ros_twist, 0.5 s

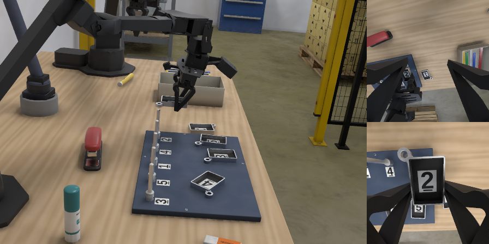R 394 -78 96, -18 -2 -98, -13 99 0, 44. L 272 39 245, -4 -5 -100, 16 99 -6, 66. Camera 488 -1099 472, -7 92 -38, 99 11 8

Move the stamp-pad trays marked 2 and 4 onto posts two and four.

right_twist: {linear: {x: -0.001, y: -0.001, z: -0.015}, angular: {x: 0.00, y: 0.00, z: 0.00}}
right_gripper: {position: 0.034}
left_twist: {linear: {x: 0.000, y: 0.000, z: 0.000}, angular: {x: 0.00, y: 0.00, z: 0.00}}
left_gripper: {position: 0.066}
